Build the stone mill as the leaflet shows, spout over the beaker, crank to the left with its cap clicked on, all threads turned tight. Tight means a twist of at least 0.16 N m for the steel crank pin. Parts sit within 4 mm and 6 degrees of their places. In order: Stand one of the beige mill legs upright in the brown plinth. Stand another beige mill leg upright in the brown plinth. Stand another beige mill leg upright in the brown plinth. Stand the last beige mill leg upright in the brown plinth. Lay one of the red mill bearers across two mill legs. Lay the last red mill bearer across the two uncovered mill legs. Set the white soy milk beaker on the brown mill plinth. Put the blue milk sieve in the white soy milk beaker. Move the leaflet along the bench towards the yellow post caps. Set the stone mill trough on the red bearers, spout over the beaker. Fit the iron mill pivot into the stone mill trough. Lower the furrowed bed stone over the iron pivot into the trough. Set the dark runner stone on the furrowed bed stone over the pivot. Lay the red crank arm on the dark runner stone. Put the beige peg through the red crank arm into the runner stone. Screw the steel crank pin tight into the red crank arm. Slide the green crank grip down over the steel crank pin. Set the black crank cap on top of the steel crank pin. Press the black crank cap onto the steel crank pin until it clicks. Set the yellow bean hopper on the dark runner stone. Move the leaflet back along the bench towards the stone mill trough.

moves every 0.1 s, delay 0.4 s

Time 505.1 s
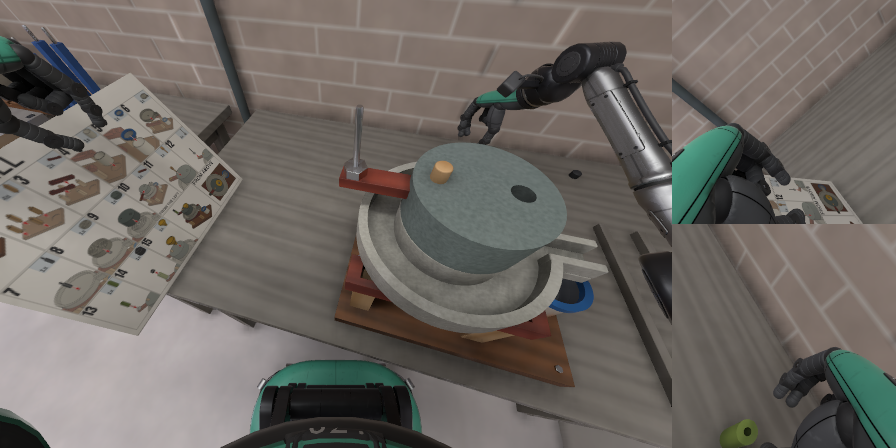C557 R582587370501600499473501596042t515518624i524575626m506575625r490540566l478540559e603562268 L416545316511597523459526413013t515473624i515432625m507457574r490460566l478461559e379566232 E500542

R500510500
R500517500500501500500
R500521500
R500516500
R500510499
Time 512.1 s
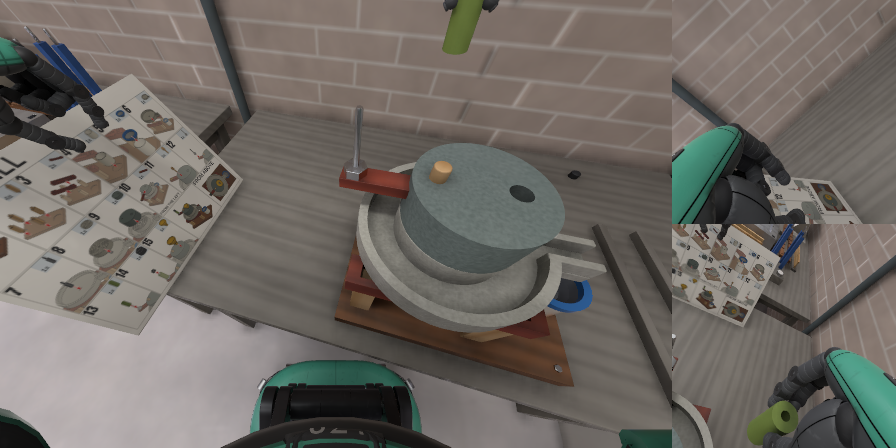C556 R530515326504600499414504551019t515528624i525562626m505561625r490543556l478542551e598527282 L416546317511597523459526413013t515473624i515432625m507457574r490460566l478461559e379567232 E500542

R469508473500492501500
R476507479500494501500
R487504488499496500500
hold
R500500500
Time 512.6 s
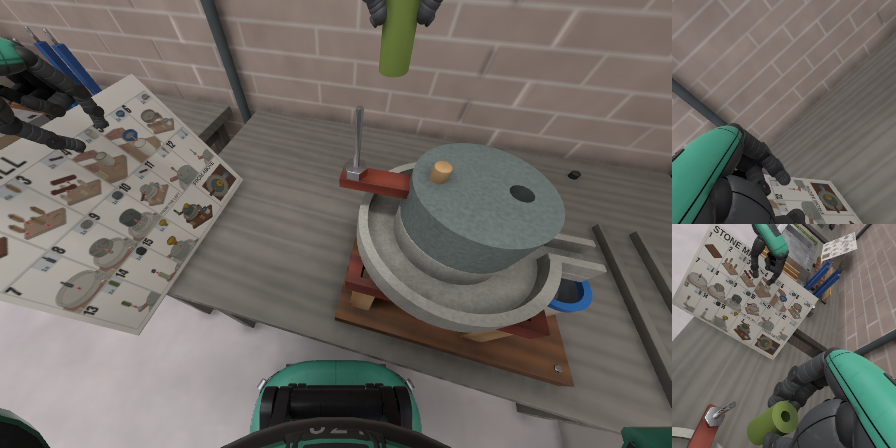C556 R510515309504600500407504537019t515528624i525562626m505561625r490543556l478542551e589525287 L416546317511597523459526413013t515473624i515432625m507457574r490460566l478461559e379567232 E500542

hold
hold
hold
hold
R500499500
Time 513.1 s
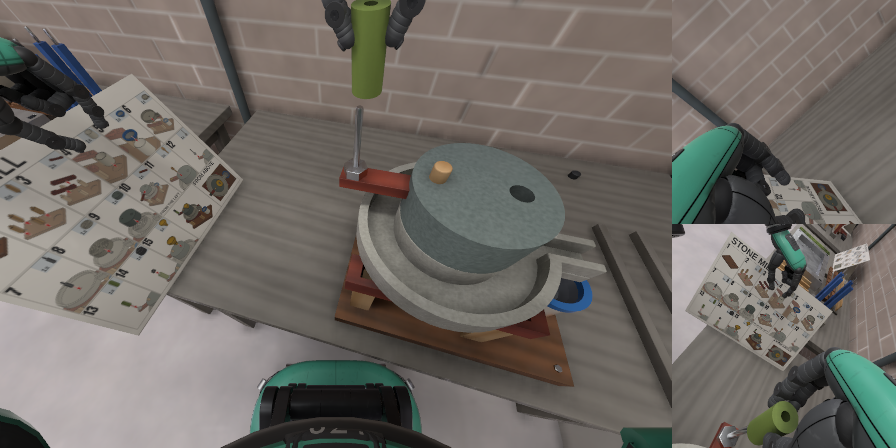C556 R505517304504600499405504532019t515528624i525561626m505561625r490543556l478542551e586525289 L416546317511597523459526413013t515473624i515432625m507457574r490460566l478461559e379567232 E500542

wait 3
R499501500499500501500
R499503500498500502500
R499505500497501503500m501494498
R499505500496501503500
R499505500496500502500e504504498
R499506500
R500506500499500501500
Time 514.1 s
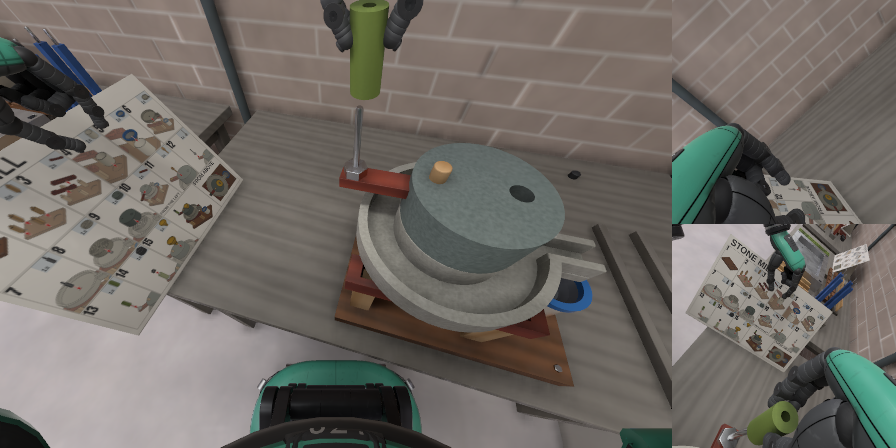C556 R504517304503600498405503532019t515528624i525561626m505561625r490543556l478542551e586526289 L416546317511597523459526413013t515473624i515432625m507457574r490460566l478461559e379567232 E500542

R500506499 L500500499
R500505500
R500506500
R500506500
R500506499
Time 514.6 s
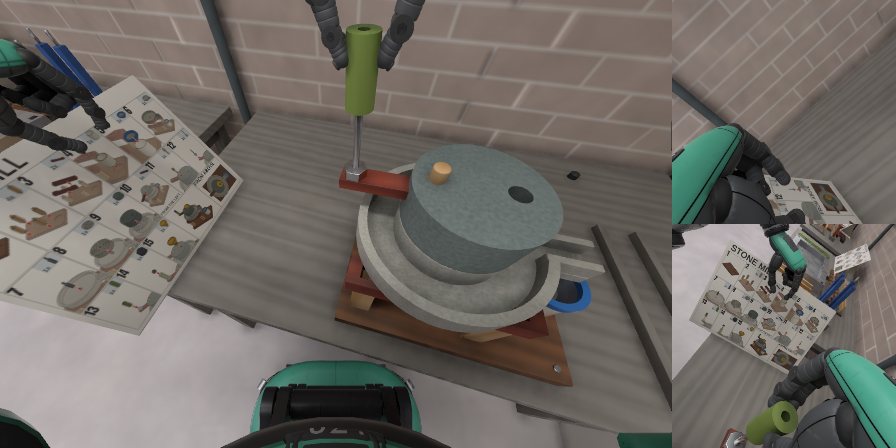C556 R504521304499600493405502532019t515528624i525562626m507562625r490543556l478542551e587529288 L416546317512597523459526413013t515473624i515432625m507457574r490460566l478461559e379567233 E500542

R500505499
R500506500
R500506500
R500506500
R500505499
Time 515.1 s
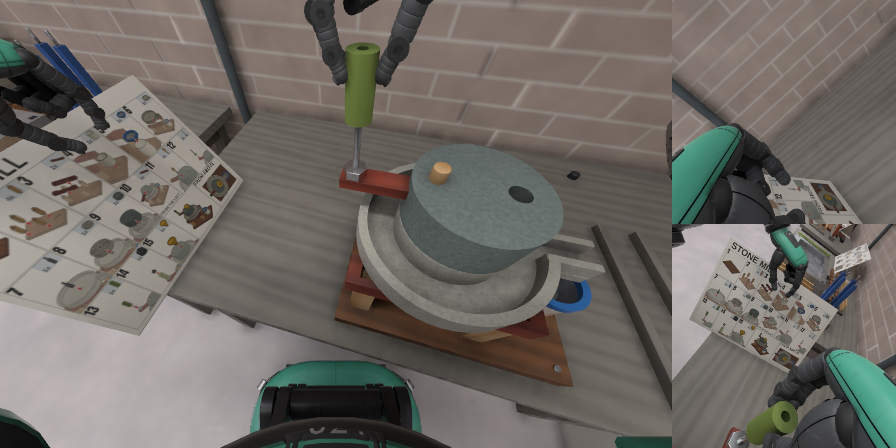C556 R504524304499600493405501532019t515528624i525562626m507562625r490543556l478542551e588531288 L416546317511597523459526413013t515473624i515432625m507457574r490460566l478461559e379567232 E500542

R501506499
R501506500
R500506500
R500505500
R500506500t505520494i496486495
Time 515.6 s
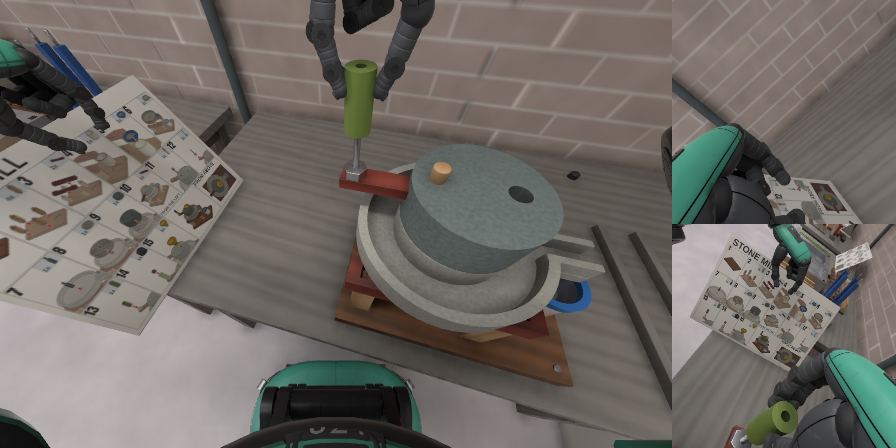C556 R504527304499600493405501532019t515528624i525561626m507562625r490543556l478542551e589533287 L416546317511597523459526413013t515473624i515432625m507457574r490460566l478461559e379567232 E500542

R500506500
R500506499
R500505499
R500505499
R500506500
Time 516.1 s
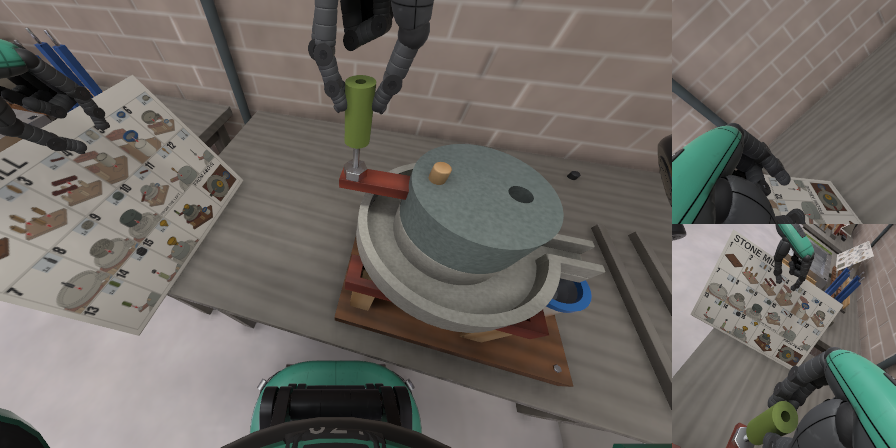C556 R504530304499600493405501532019t515528624i525562626m507562625r490543556l478542551e590535287 L416546317511597523459526413013t515473624i515432625m507457574r490460566l478461559e379567232 E500542

R500506500
R501506500t502521494
R501506499
R500506499
R500505500
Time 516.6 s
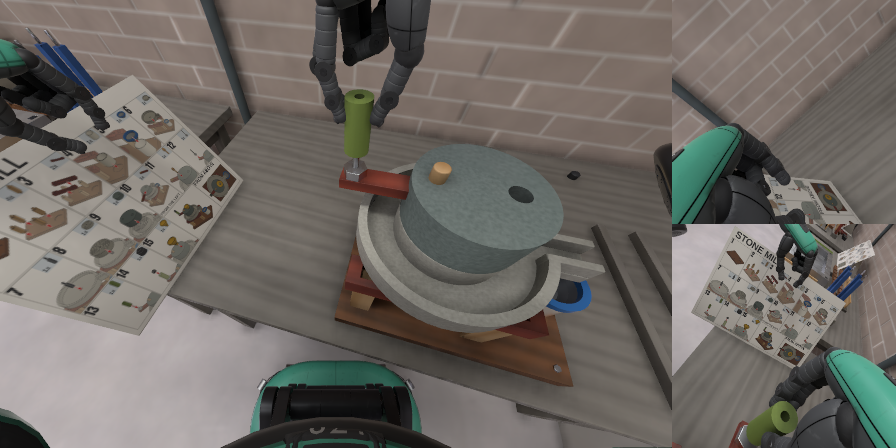C556 R504533304499600493405501532019t517527625i523562626m507561625r490543556l478542551e591537286 L416546317511597523459526413013t515473624i515432625m507457574r490460566l478461559e379567232 E500542

R500505500
R500506500
R500506500
R500506500
R500504499
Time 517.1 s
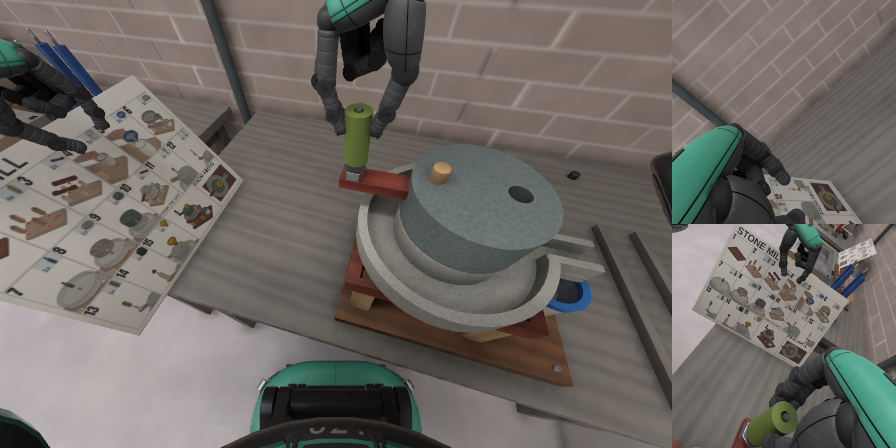C556 R504536304499600493405501532019t516527625i523562626m507561625r490543556l478542551e592539285 L416546317511597523459526413013t515473624i515432625m507457574r490460566l478461559e379567232 E500542

R500502499t502520494i498486495
hold
hold
Rt501512498i499492498m500497499
Rt500501500i500499500m500499500
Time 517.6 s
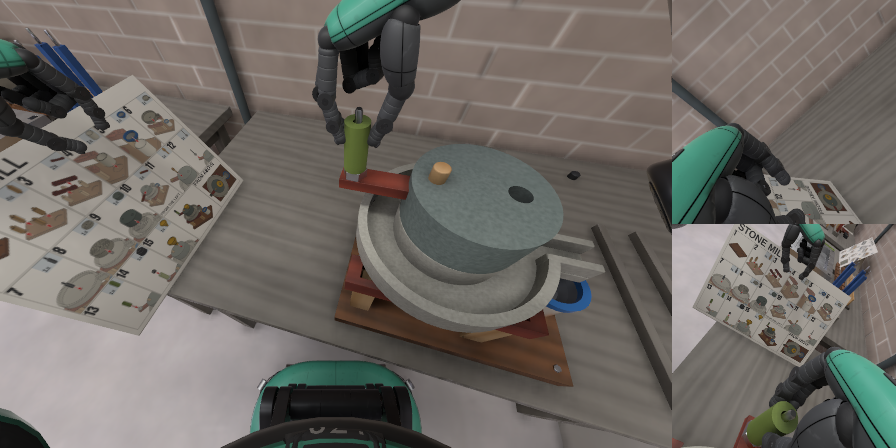C556 R504539304499600493405501532019t516527625i523562626m507561625r490543556l478542551e593541284 L416546317511597523459526413013t515473624i515432625m507457574r490460566l478461559e379567232 E500542

R500500500t500499500i500501500m500501500
Rt500499500i499502500m500502500
R501500500t500498500i499502500m500503500
R501497500t500498500i499503500m500503500
R501488500t500493499i500510499m500508500r500499502l500499501
R501477501t500492499i500512499m500511500r500498506l500498505
R501465501t500495499i501509499r500499505l500499503
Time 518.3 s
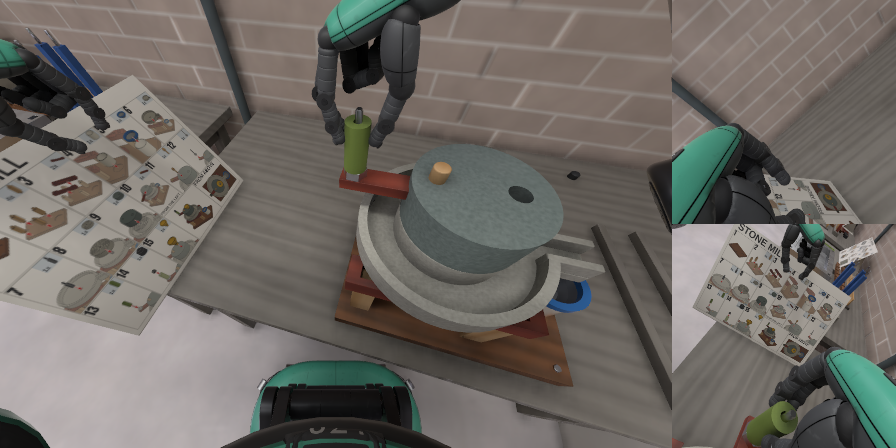C556 R504539304499600493405501532022t515525625i524563627m506562625r490543556l478542551e593541284 L416546317511597523459526413013t515473624i515432625m507457574r490460566l478461559e379567232 E500542

R501459502t500498500r500499503l501498505
R500460501r500500502l501499504
R500467500i500499500r500500502
R500481499r500500502
Rr500500502l500500502
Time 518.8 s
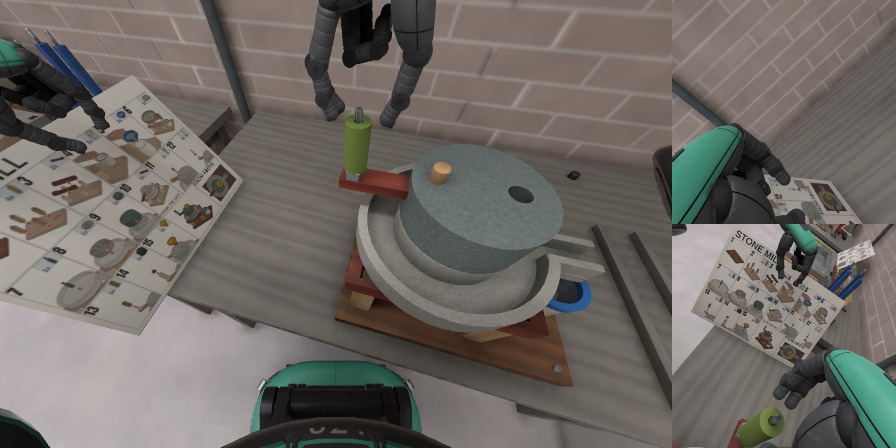C556 R505531304499600493405501532042t515518624i523575626m507574625r490541560l478540555e591536286 L416546317511597523459526413013t515473624i515432625m507457574r490460566l478461559e379567232 E500542

Rr500500502
Rr500500502
hold
Rr500499501 B499498501
B495492506
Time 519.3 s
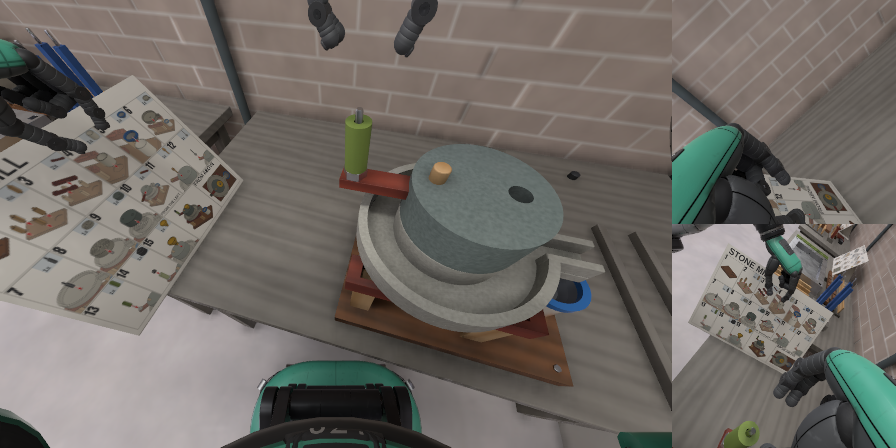C556 R505518305499600493405501532043t515518624i524575625m507575625r490541563l479539559e586528289 L416546317511597523459526413013t515473624i515432625m507457574r490460566l478461559e379567232 E500542

B490483512
B485473519
R504498497 B481464524
B477457530
B475452533
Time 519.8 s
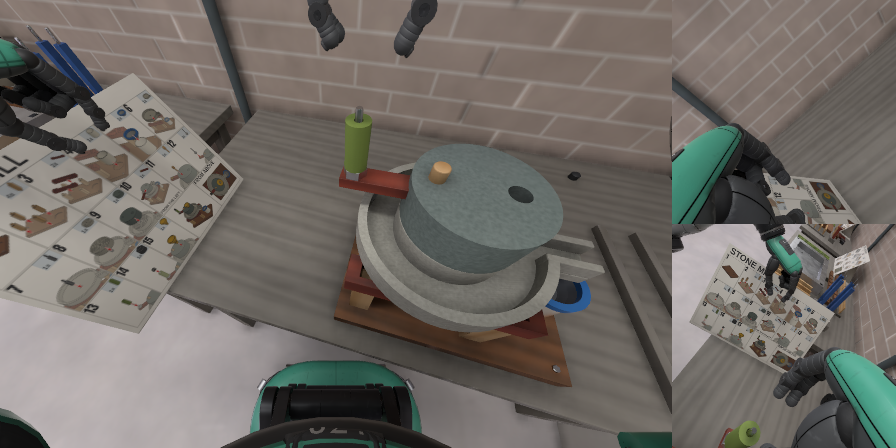C556 R505518305499600492405502532043t515518624i524575625m507575625r490540566l478539560e587528288 L416547316512597523459526413013t515473624i515432625m507457574r490460566l478461559e379567233 E500542

B474449535
B473448536
B473449536
B474452533
B477457530
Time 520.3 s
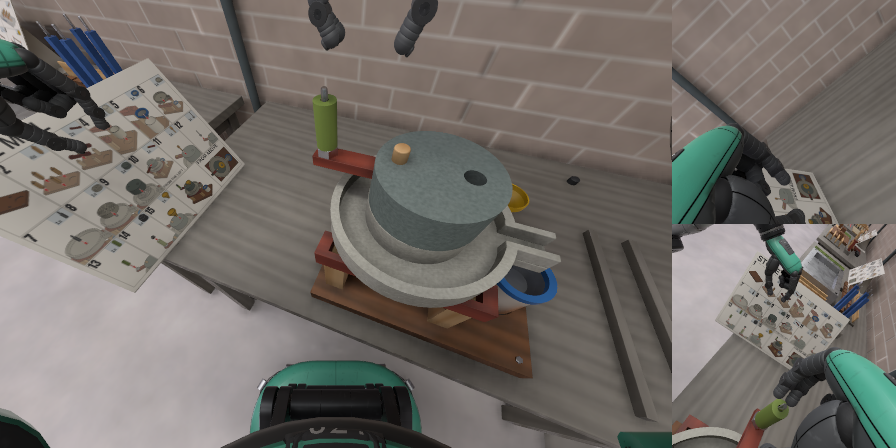C556 R505518305499600493405502532043t515518624i524575625m507575625r490540566l478539560e585528289 L416546317512597523459526413013t515473624i515432625m507457574r490460566l478461559e377567235 E500542

B481463526
B485471521
B489480514
B494490507
hold
